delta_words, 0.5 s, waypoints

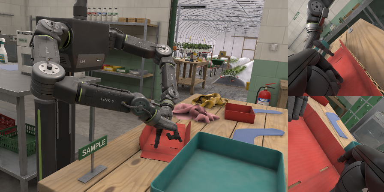R 119 362 805, 20 98 6, 95 -21 25, 60, tips 13 -11 103, 12 87 105, 5 37 63, -8 34 56, -18 33 50. L 95 376 954, -9 91 -40, 21 41 89, 0, tips 18 -37 68, 15 -40 104, 5 -36 62, -8 -34 56, -19 -32 50. Base. Camera 394, 2 23 97, 100 -8 0

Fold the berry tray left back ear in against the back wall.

R left 12 down 16 away 10 tipaway 0 close 1t500501500i500502499m500500499r500500500l500500500 L left 4 down 12 away 8 tipaway 0t500500500i499499500m500500500r500500501l500500500 B500500500
